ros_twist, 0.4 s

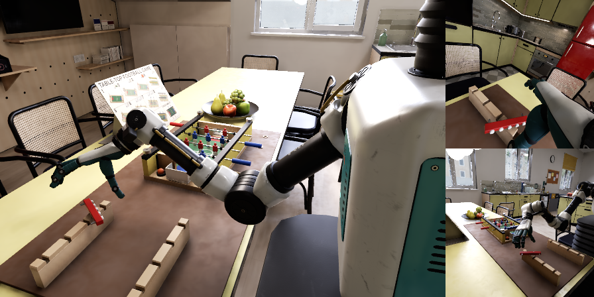R 637 -145 871, 7 41 -91, 90 36 24, 96, tips 15 -30 111, 21 125 111, 4 127 111, -13 124 110, -29 120 89. Base. Camera 142 310 1286, 28 -85 -45, -95 -31 0

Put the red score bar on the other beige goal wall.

twist: {linear: {x: -0.013, y: 0.009, z: -0.005}, angular: {x: 0.73, y: 0.13, z: -0.93}}
gripper: {position: 0.096}
thumb: {thumb_x: 0.000, thumb_y: 0.007, thumb_z: 0.004}
index: {index_x: 0.000, index_y: -0.012, index_z: 0.011}
middle: {middle_x: 0.000, middle_y: -0.011, middle_z: 0.009}
ring: {ring_x: 0.000, ring_y: -0.011, ring_z: 0.008}
little: {little_x: 0.000, little_y: -0.008, little_z: 0.008}
cmd_vel: {linear: {x: 0.000, y: 0.000}, angular: {z: 0.000}}
